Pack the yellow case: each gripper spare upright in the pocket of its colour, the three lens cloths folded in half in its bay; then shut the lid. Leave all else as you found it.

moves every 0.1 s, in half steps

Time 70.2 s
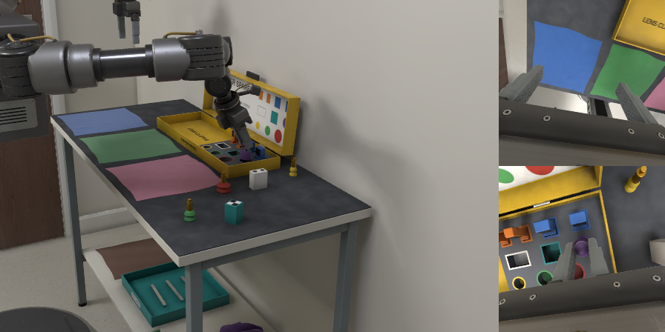C521 R501640653537591520547500412020e473563581 L404586762500600500551500414110e341509753

R500516500
R500516500502500500500
R500516500
R500516498
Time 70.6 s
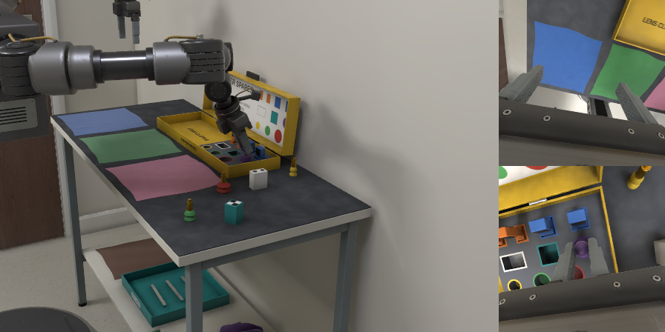C521 R501643653537591520547500412020e473565581 L404586762500600500551500414110e341509753

R500512500
R500508500
hold
hold
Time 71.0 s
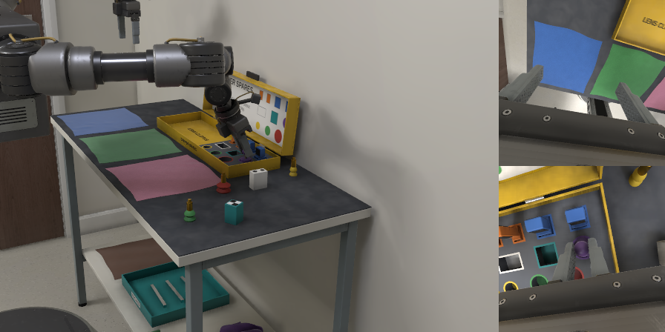C521 R501645653537591520547501412020e473567581 L404586762500600500551500414110e341509753

R500500500
hold
hold
R500500500500500500514
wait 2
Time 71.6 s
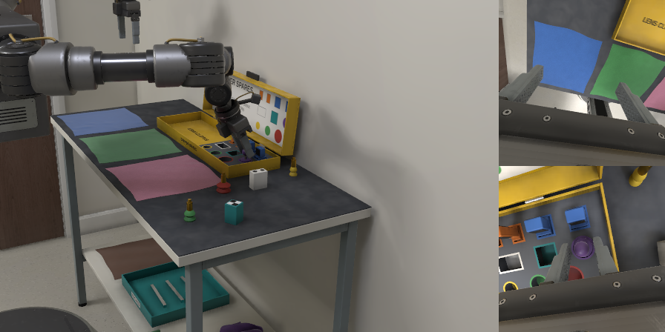C521 R501645653537591520547501412034e473567581 L404586762500600500551500414110e341509753

hold
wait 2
R500492500
R500482500
R500468500
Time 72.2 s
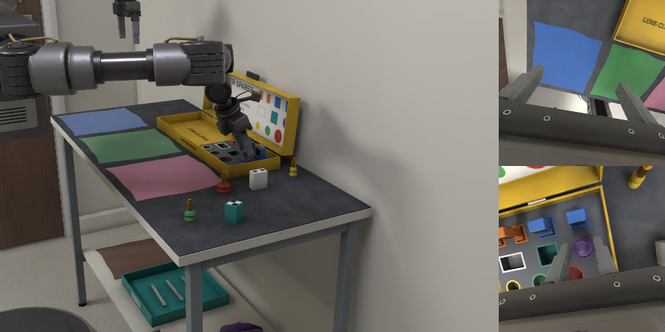C521 R501643653537591520547501412034e473566581 L404586762500600500551500414110e341509753

R500460498500498500503
R500460494498492500500e499470490
R501468490498486500505e499472482
R503482482496478500500
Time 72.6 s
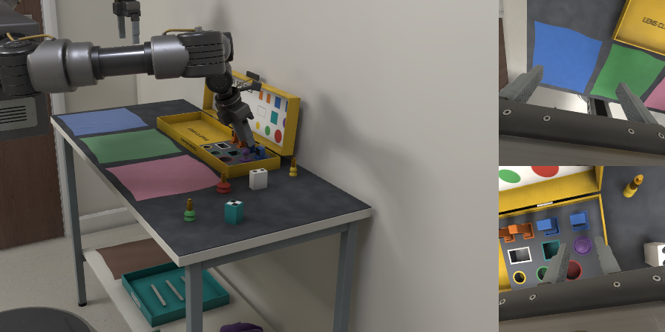C521 R501636652536591522553500415039e473560578 L404586762500600500551500414110e342509754

R505494478496470502500
R506500474496466502500
R506500474496466502504
R506500474496466502500
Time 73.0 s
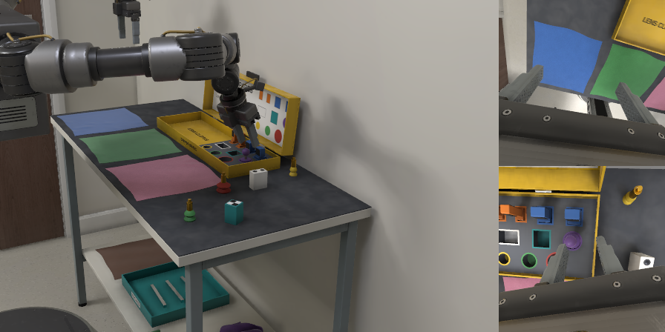C521 R503635647529592527571498430043e473560571 L404586762500600500551500414110e342509754

R506500474496466502500
R506502474496466502500
R506502474496466500505
R506502474496464500500
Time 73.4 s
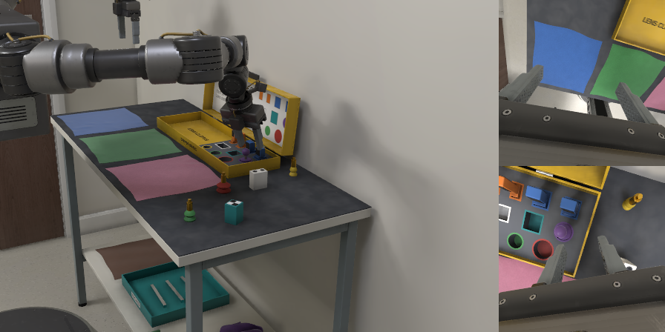C521 R504636642522593530586496449048e473560564 L404586762500600500551500414110e341509754

R504500472496464502500
R504500472496466502500
R504500474496466502504e497492486
R504500474496466502500e497488488
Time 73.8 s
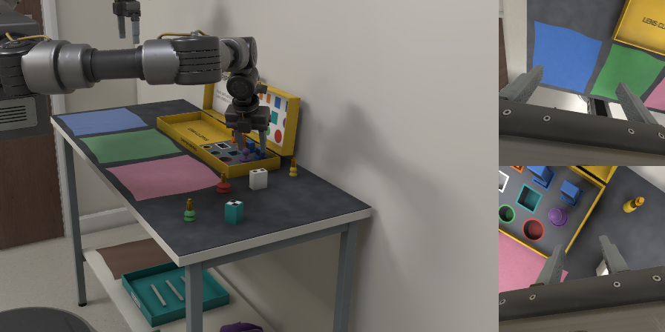C521 R505636636513594532596496472052e472560559 L404586762500600500551500414110e341509754

R506500472496466502500
R506502472496466502500
R506502472496466502505
R504500472496466500500
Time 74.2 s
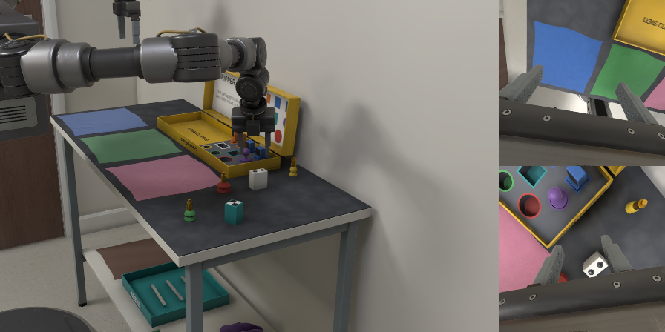C521 R506636631504595531600497496057e471558558 L404586762500600500551500414110e341509754

R504500472496466500500
R506502472496464502500
R506502472496464502504
R506502470494466502500
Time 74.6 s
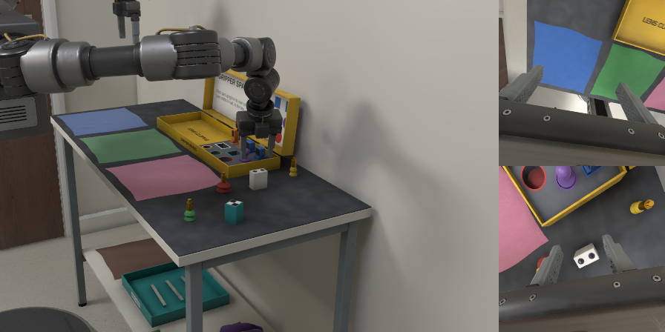C521 R507637625497596529598498518061e471557558 L404586762500600500551500414110e341509754

R504500472494466502500
R504500474496468502500
R503500476496470500500
R503500480498478500500
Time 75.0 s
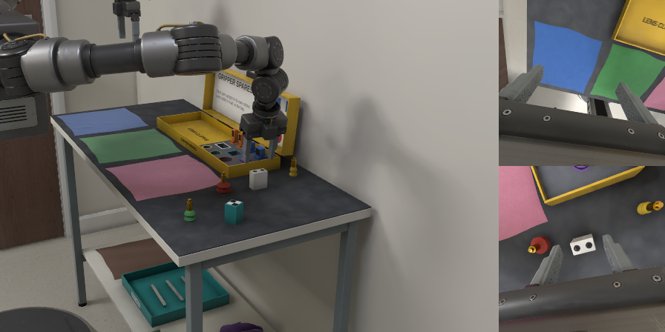C521 R508637620490597524591499542061e471555560 L404586762500600500551500414110e341509754

R503500486498486500500
hold
R500500498
hold
hold
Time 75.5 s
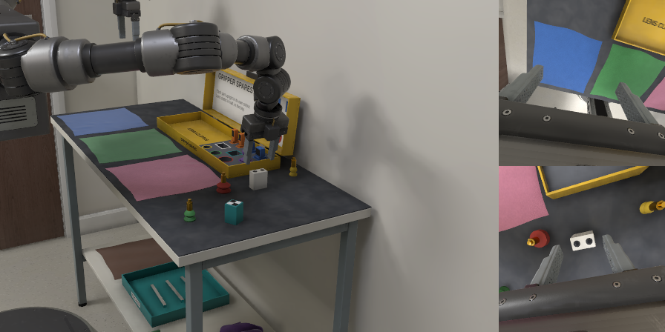C521 R508637618489597523589500546061e471555561 L404586762500600500551500414110e341509754

R500508500
R500516502
R500528502
R500538502500500502500
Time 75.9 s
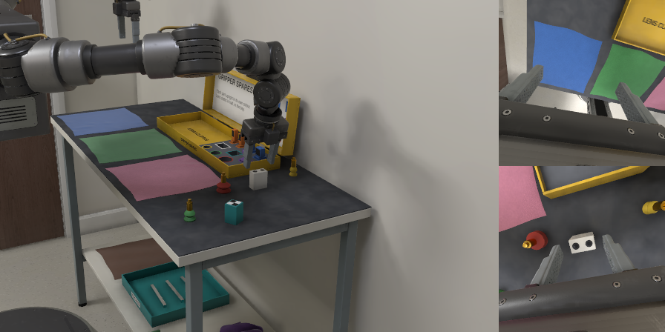C521 R508640619489597523589499546061e472556561 L404586762500600500551500414110e341509754

R498542500e503520508
R500536500e502512502
R500526500
R500516500
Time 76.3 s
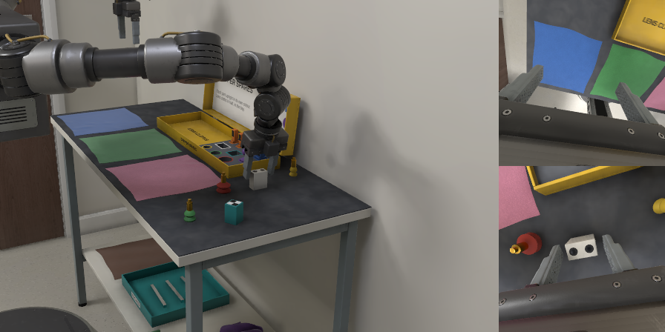C521 R508647619488597523589500546061e472560563 L404586762500600500551500414110e341509753

R500508500
hold
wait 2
R498498500500500500495
hold
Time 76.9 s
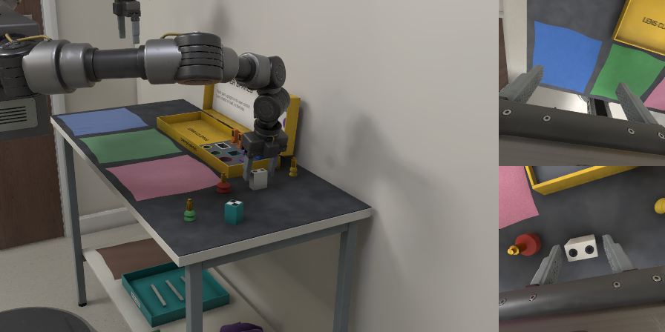C521 R508648619488597523589500546061e472560563 L404586762500600500551500414110e341509753

R500500500
hold
R500500500500500500495
hold
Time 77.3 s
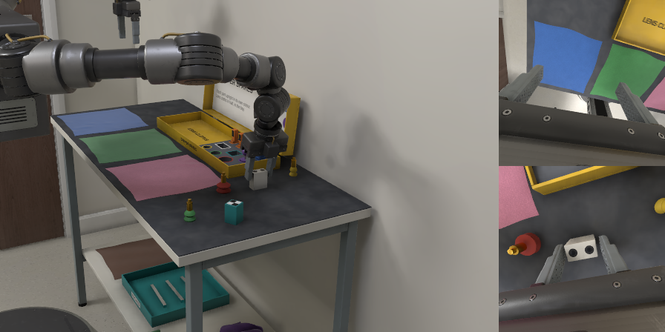C521 R508648619488597523589500546051e472560563 L404586762500600500551500414110e341509753

R500500500500500500495
hold
R500500500500500500495
hold
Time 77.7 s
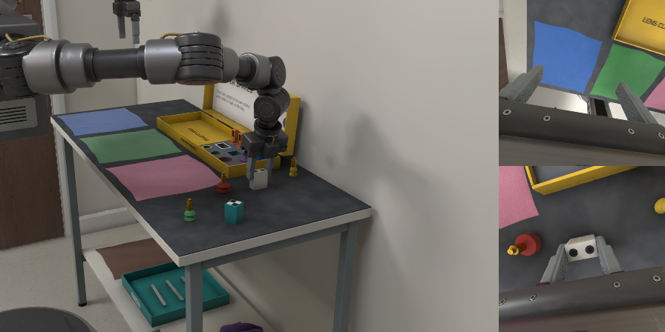C521 R508648619488597523589500546042e472560563 L404586762500600500551500414110e341509753

R500500500500500500495
hold
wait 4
R500490500
R500478500
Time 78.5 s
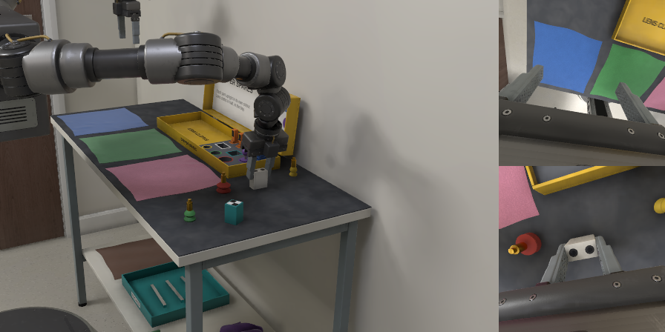C521 R508648618488597523589500546041e472560563 L404586762500600500551500414110e341509753

R500460500
R498444502
R496438504500502500500
R496440508500506500500
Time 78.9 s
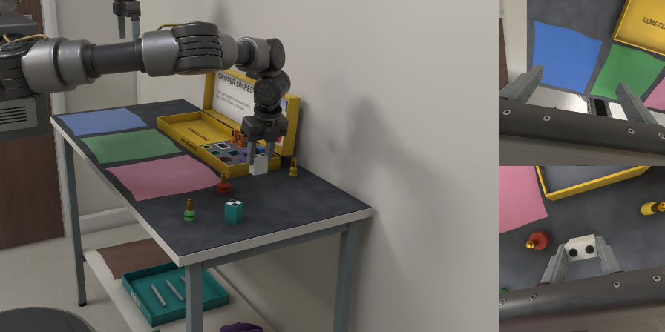C521 R508636619488597523589500545041e472555562 L404586762500600500551500414110e341509753

R493454520500514500500
R488470531500522500500
R485486545500528500500
R481494551500532500500
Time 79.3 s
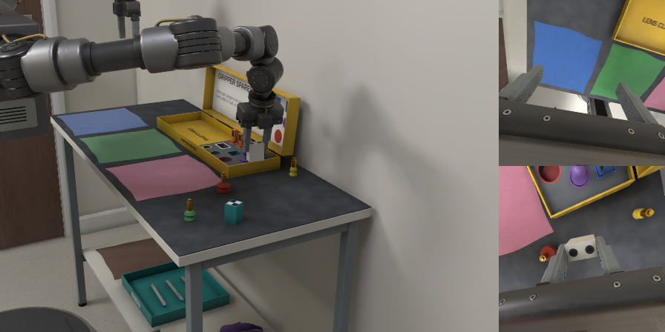C521 R505631626492597525595500530041e471552562 L404586762500600500551500414110e342509753

R481498553500536500500
R481498551500536500500
R481500551500536500500
R481500553502536500500e503500524
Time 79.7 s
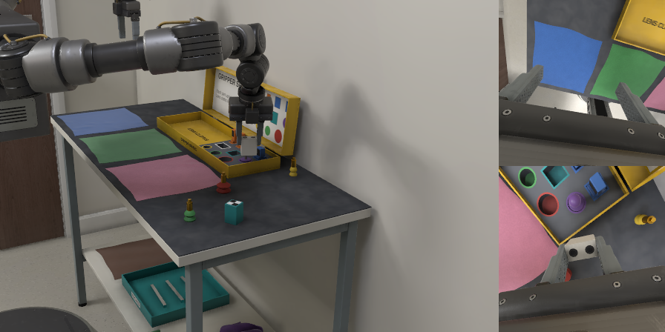C521 R501631637499597526600500505041e472554566 L404586762500600500551500414110e341509753

R481500553502536500500
R481498551500536500500
R479498551500536500500
R479498551500536500500
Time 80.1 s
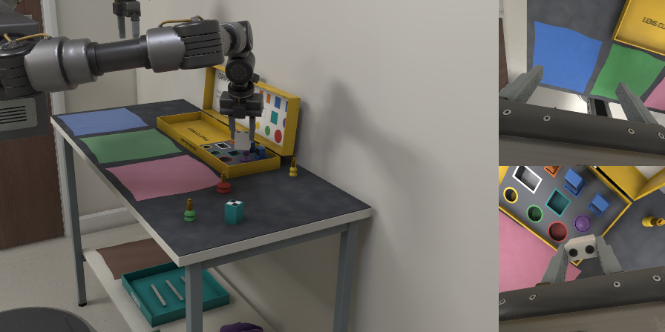C521 R497631647505597525598500479041e472554572 L404586762500600500551500414110e342509754

R481500551500536500500
R481498551500534500500
R481498551500536500500
R479498551500536500500
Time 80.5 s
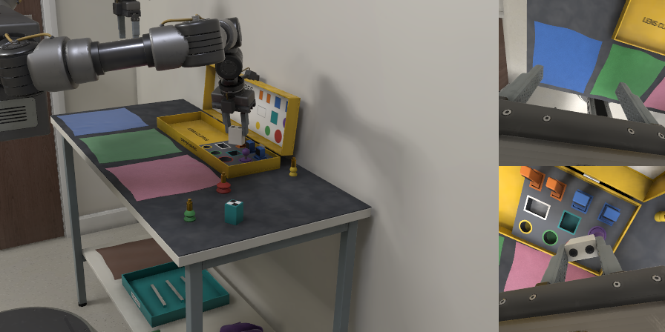C521 R494631658512597523589500455041e472555582 L404586762500600500551500414110e342509754

R479500551500536500500e490486558
R481500549500536500500e488480559
R481498549500536498500e486484561
R481496551500536500500e484490565
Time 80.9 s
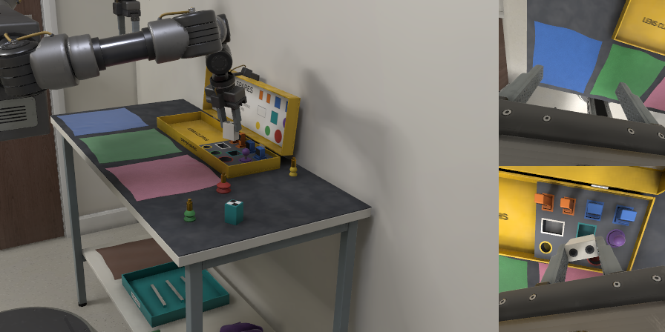C521 R490631667517597520577500437041e470552594 L404586762500600500551500414110e342509754

R479498551500536500500e480488567
R481498549500536500500e478488565
R479502547500534498500e476492565
R481504545500532500500e476500563
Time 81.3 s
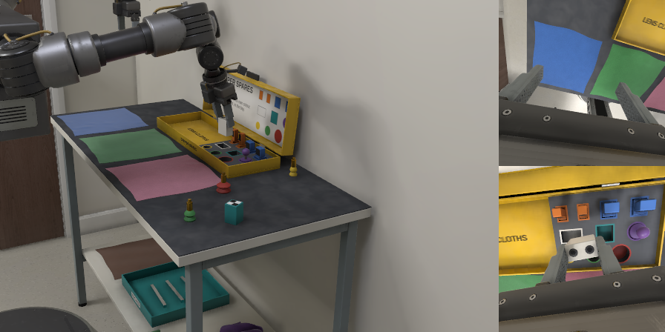C521 R485631678522597515557500418041e466550608 L404586762500600500551500414110e342509754

R486514535500524500500
R492524526500516500500
R499534514500508500500
R502536508
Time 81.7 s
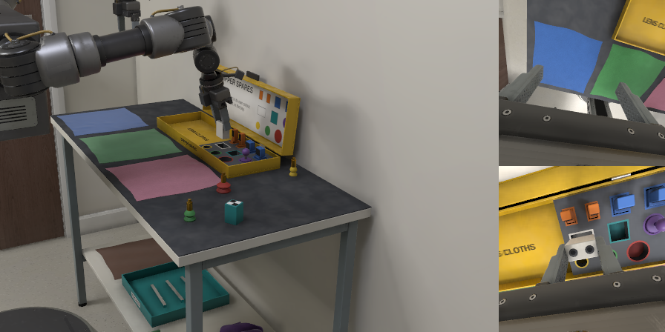C521 R484636683523597512548500412041e463554616 L404586762500600500551500414110e342509754

R502530504
R500518502
R500508502
hold
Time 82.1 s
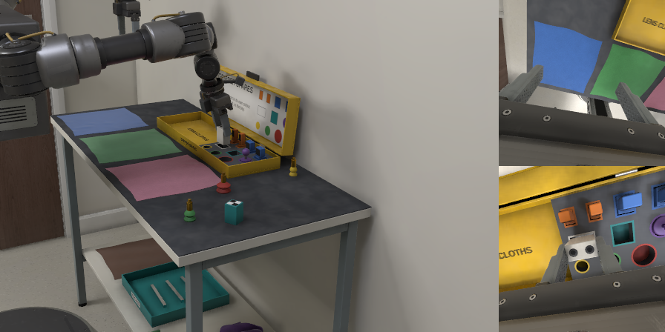C521 R484640683523597512548500412041e463557617 L404586762500600500551500414110e342509754

R500500500
R498500498500502500500
hold
R500498500
hold
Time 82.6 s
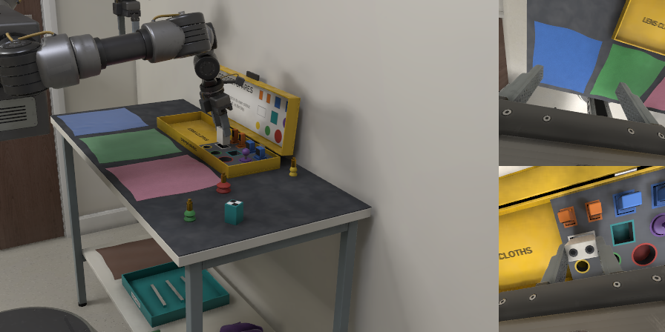C521 R484640683523597512547500412041e463557617 L404586762500600500551500414110e342509754

hold
R500502500
R500506500
R500510500
R500514502
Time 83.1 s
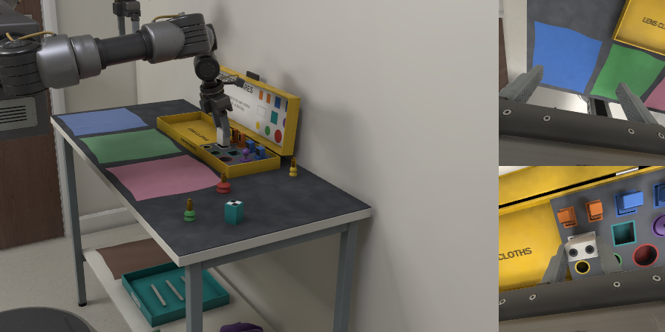C521 R484641683523597512547500412041e463558617 L404586762500600500551500414110e342509754

R500516502
R500518500
R500518500
R500518500502498500500
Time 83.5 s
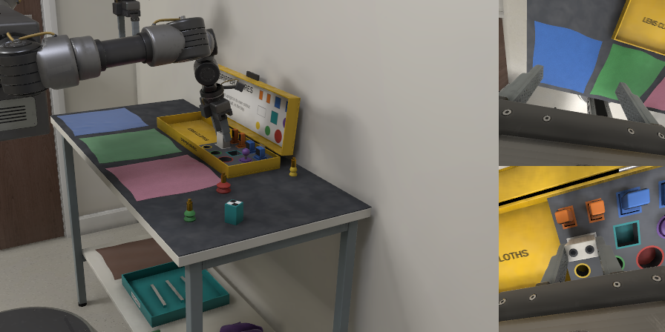C521 R484645684523597512547500412041e463560618 L404586762500600500551500414110e342509754

R500512500
R502506498
hold
R500502500
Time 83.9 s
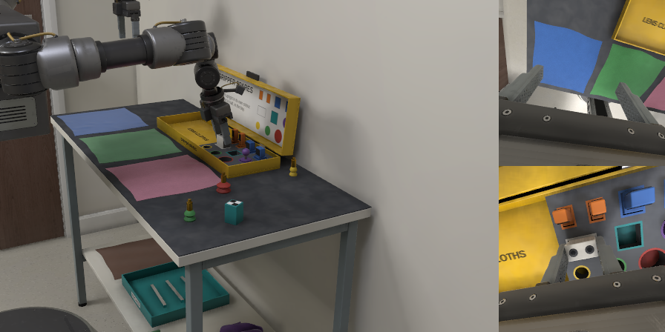C521 R484646683522597513548501412041e463562617 L404586762500600500551500414110e342509754

hold
hold
hold
R500500500500500500512
hold
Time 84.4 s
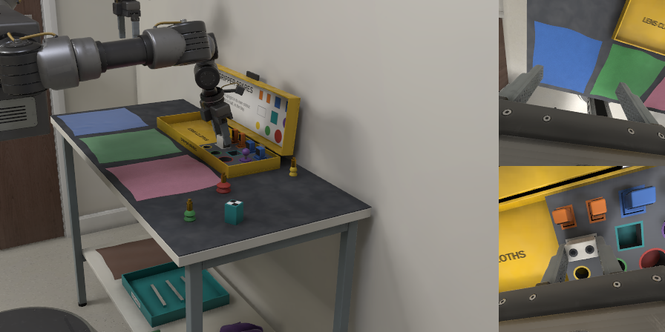C521 R484647684523597513548501412041e463562617 L404586762500600500551500414110e342509754

hold
hold
hold
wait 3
R500492500
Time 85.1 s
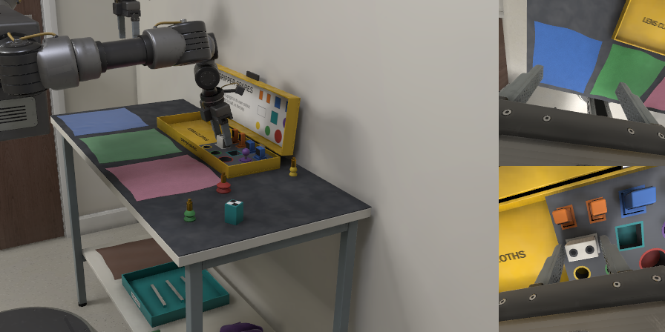C521 R484647684523597513548501412053e463562617 L404586762500600500551500414110e342509754

R500482500
R500468500
R500458498e498470496
R501456486e503466486
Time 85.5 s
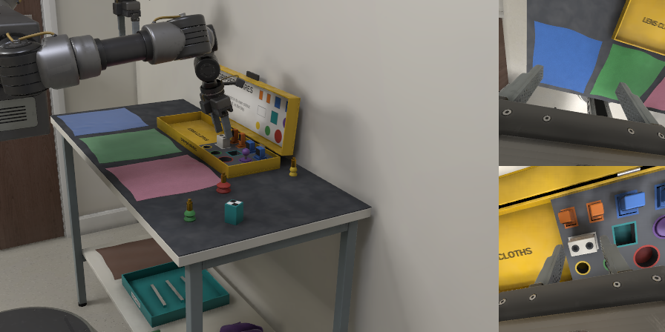C521 R485640683523597513548501412053e463558617 L404586762500600500551500414110e342509754

R502462470500496500500e510468471
R503474450500494500500
R504488430500492500500
R507496414500490500500
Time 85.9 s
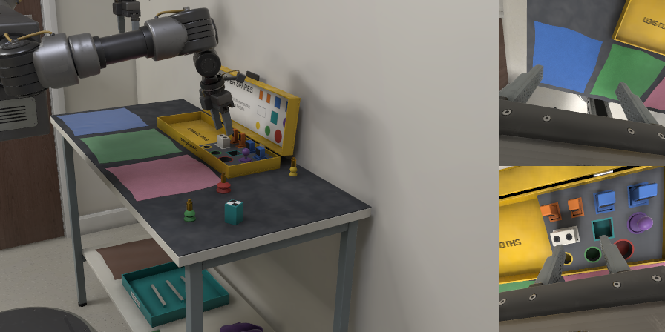C521 R485635674523596514551500414053e467553607 L404586762500600500551500414110e341509754

R508500408500488500500
R506500408498488500500
R506500410498488500500e516496405
R506500410500488500500e510492406
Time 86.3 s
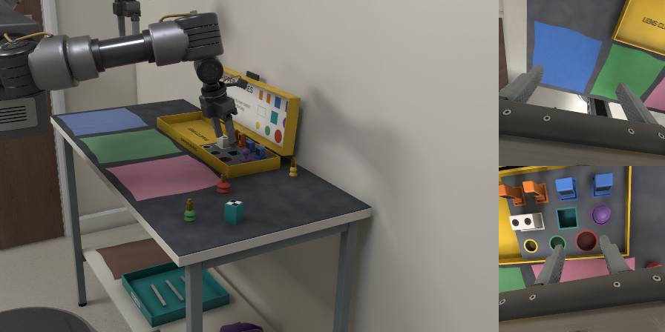C521 R486635654522596516559500419053e471553587 L404586762500600500551500414110e342509754

R508502408500488500500
R506502408500488502500
R506502406500488502500
R508500408498488500500
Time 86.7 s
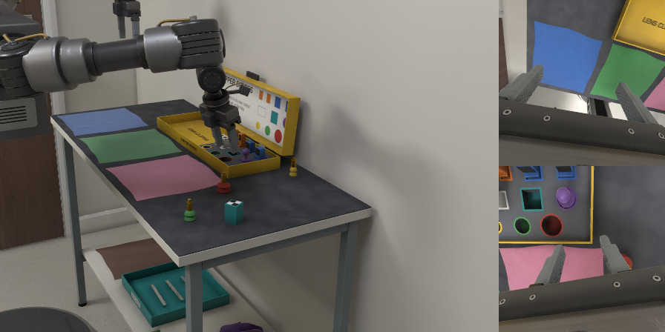C521 R488636635520596518566500425053e472553567 L404586762500600500551500414110e341509754

R508500410498488500500
R506500408500488500500
R506502408500490500500e478506408
R506502408500490500500e472502408
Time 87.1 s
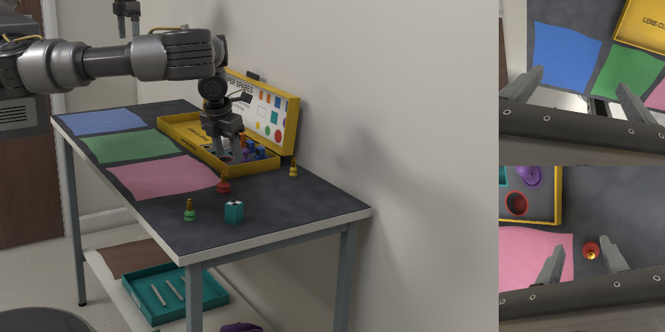C521 R489636619519596519571500430053e468555547 L404586762500600500551500414110e341509754

R506500410498488500500e469508414
R506500408498488500500e465514416
R506500408500488500500e459512415
R506502408500488502500e457514419
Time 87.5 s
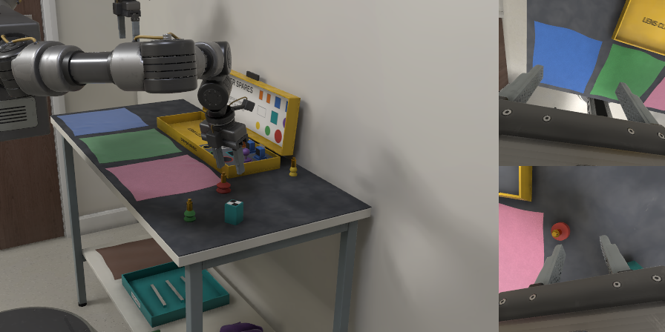C521 R490636598517596520578500437053e461557529 L404586762500600500551500414110e341509754

R508500408500488500500
R508500410500488500500
R508500410498490500500
R505502414498490500500
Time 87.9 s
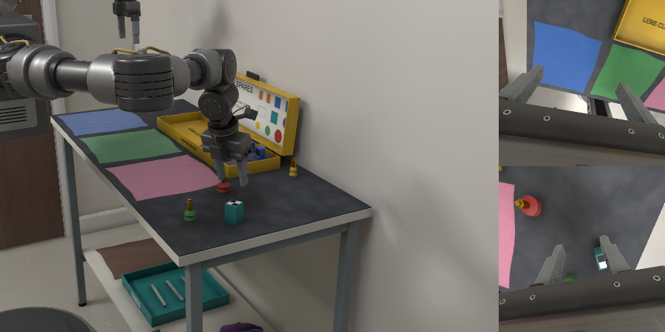C521 R492636579515597521582500443053e451561515 L404586762500600500551500414110e341509753

R505500422500490500500
R504500442500492500500
R502500462
R501500482
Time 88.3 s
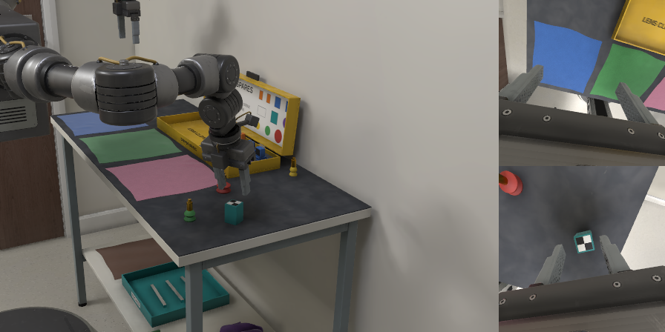C521 R492636568514597522585500447053e445564507 L404586762500600500551500414110e341509753

hold
hold
hold
R500508500500498500500
R500516500
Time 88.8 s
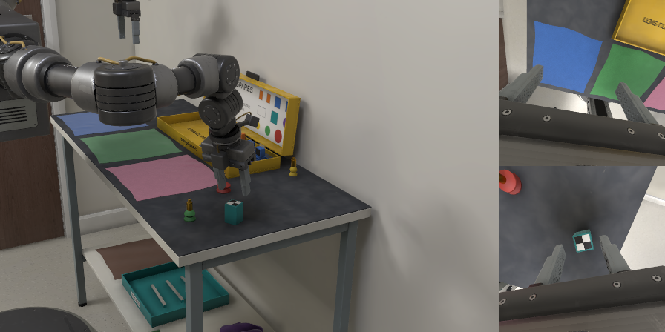C521 R492637568514597522585500448053e444564507 L404586762500600500551500414110e341509753

R502528502
R502538502
R500540500
R500538498
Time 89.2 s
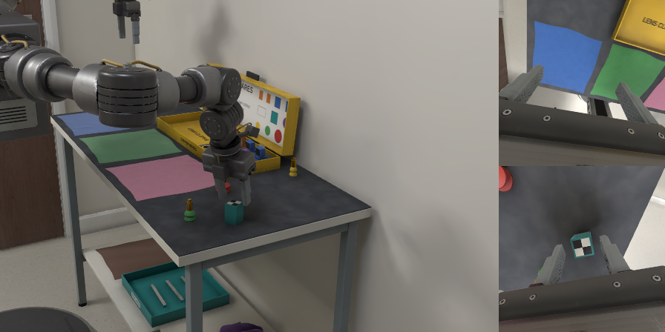C521 R492643568514597522585500448053e445566507 L404586762500600500551500414110e341509753

R500528500
R500518500
hold
hold
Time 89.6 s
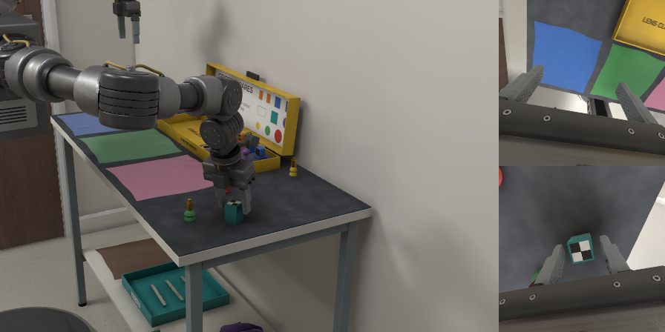C521 R493648568514597522585500448053e445567507 L404586762500600500551500414110e341509753

hold
R498500500500500500495
hold
hold
R500500500500500500495
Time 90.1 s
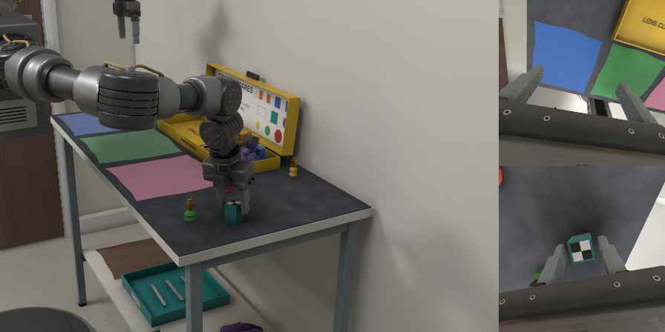C521 R492648568514597522585500448048e445567507 L404586762500600500551500414110e342509753

hold
R500500500500500500495
hold
R500498500500500500495
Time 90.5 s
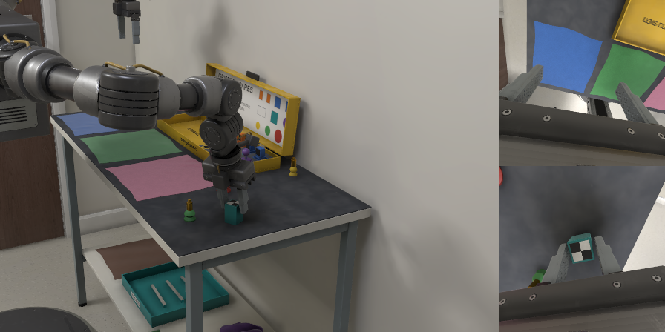C521 R493648568514597522585500448040e445567507 L404586762500600500551500414110e342509753

hold
R500500500500500500495
hold
R500500500500500500495
hold
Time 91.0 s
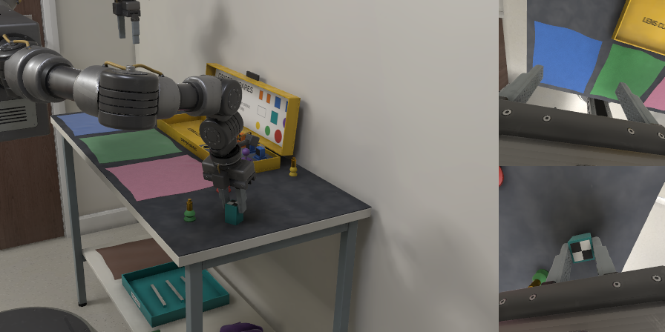C521 R493648568514597522585500448031e445567507 L404586762500600500551500414110e342509753

hold
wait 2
R500492500
R500480500
R500460502
